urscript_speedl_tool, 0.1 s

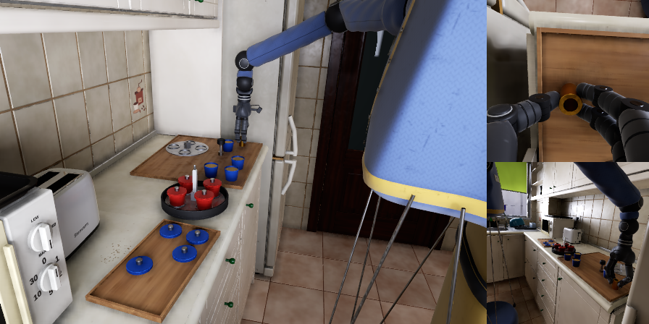R 18 513 1576, 0 100 0, -21 1 -98, 19, tips 0 -21 176, 15 20 178, -15 21 178. Base. Camera 1462, 2 38 93, 100 -4 0

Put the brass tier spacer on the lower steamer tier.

speedl(in_tool([-0.003, 0.005, -0.085, 0.00, 0.00, 0.00]), a=5)
rq_move(248)
set_thumb([0.000, 0.000, 0.000])
set_index([0.000, 0.000, 0.000])
set_middle([0.000, 0.000, 0.000])
set_base([0.000, 0.000, 0.00])
